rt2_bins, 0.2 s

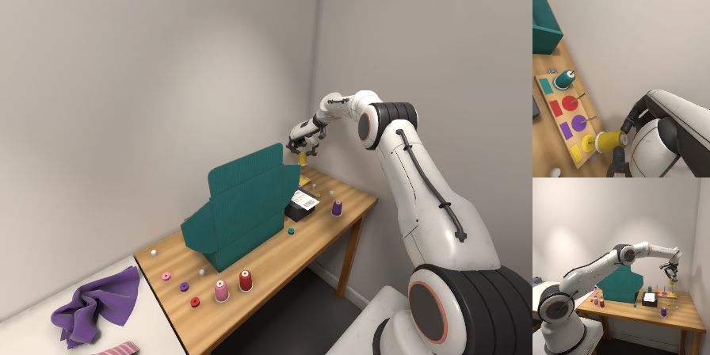R 775 -461 159, 9 -30 -95, 91 41 -4, 15, tips 24 41 154, 25 90 156, 9 64 89, -14 60 80, -31 59 72. Base. Camera 97 321 675, 66 -54 -53, -64 -77 -1

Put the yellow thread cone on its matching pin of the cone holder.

0 141 124 127 125 122 118 255 128 128 128 128 128 128 128 128 128 128 128 128 128 128 128 128 128 128
